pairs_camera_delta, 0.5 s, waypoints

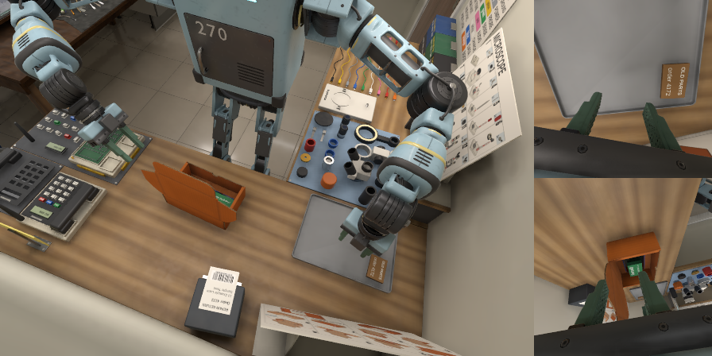R -370 -74 778, 52 65 56, 41 -76 51, 43. L 232 178 752, -7 53 85, 76 58 -30, 58. Base. Camera 1612, 7 -53 -85

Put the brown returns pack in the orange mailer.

R: position x=+0 y=+0 z=+0 | L: position x=+88 y=+48 z=+4 rotation rx=+1.0 ry=-8.4 rz=-13.6 | base forward=+0 left=+0 turn_left=+0.0
